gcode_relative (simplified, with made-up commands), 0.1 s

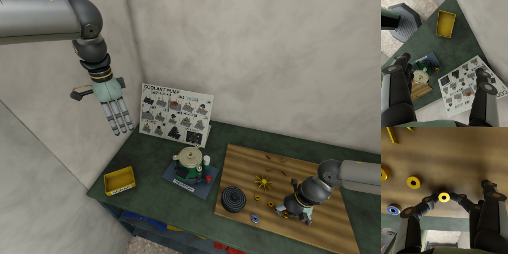R 365 -401 872, 0 0 -100, -15 -99 0, 19, tips 0 -20 144, 23 79 145, 0 17 146, -23 80 144. L 587 244 1226, -1 0 -100, 87 49 0, 126, tips 0 76 145, 23 -74 147, 0 -74 147, -23 -74 147. Base. Head -1 45. Camera 137 -3 1619, 70 -1 -71, -2 -100 0

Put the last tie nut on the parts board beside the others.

T1 G91 G1 X0.0 Y0.0 Z0.0 A0.0 B0.0 C0.0 S20.0
T1 M100 (thumb) 0.0 -1.3 1.2
T1 M100 (middle) 0.0 1.0 -1.0
